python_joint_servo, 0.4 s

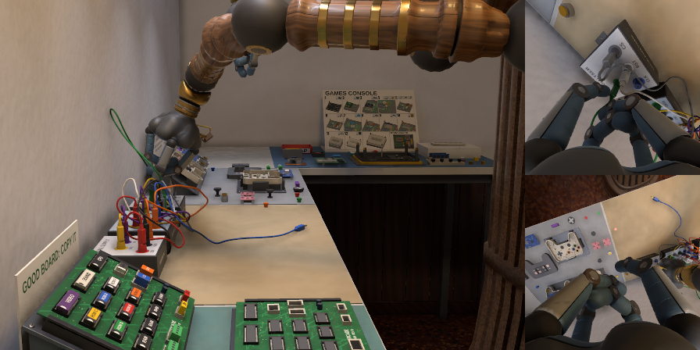R joints 86 105 -73 107 118 -101 1, 519 -498 366, -6 14 -99, 90 43 0, 0, tips 0 20 149, 20 0 179, 0 -25 105, -20 0 179. L joints -12 95 -107 69 75 -73 88, 753 -278 103, 43 1 -90, -90 -4 -43, 0, tips 0 -20 149, 20 0 179, 0 24 107, -20 0 179. Torso joints 302. Base. Camera 581 1174 383, -6 -98 -18, -100 6 0
right.servo_j([1.500, 1.830, -1.274, 1.864, 2.059, -1.764, 0.018])
right.gripper.move(0.000)
right.move_thumb(0.000, 0.020, 0.149)
right.move_index(0.020, 0.000, 0.179)
right.move_middle(0.000, -0.025, 0.105)
right.move_ring(-0.020, 0.000, 0.179)
left.servo_j([-0.212, 1.658, -1.874, 1.200, 1.306, -1.273, 1.542])
left.gripper.move(0.000)
left.move_thumb(0.000, -0.020, 0.149)
left.move_index(0.020, 0.000, 0.179)
left.move_middle(0.000, 0.024, 0.107)
left.move_ring(-0.020, 0.000, 0.179)
torso.move(0.302)
base.move(0.000, 0.000, 0.000)

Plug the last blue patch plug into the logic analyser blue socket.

right.servo_j([1.501, 1.829, -1.275, 1.865, 2.058, -1.763, 0.018])
right.move_thumb(0.000, 0.026, 0.141)
right.move_index(0.019, 0.001, 0.178)
right.move_middle(0.000, -0.026, 0.113)
right.move_ring(-0.020, 0.000, 0.178)
left.servo_j([-0.176, 1.742, -1.824, 1.320, 1.372, -1.363, 1.604])
left.move_thumb(0.000, -0.026, 0.142)
left.move_index(0.019, 0.000, 0.179)
left.move_middle(0.000, 0.025, 0.112)
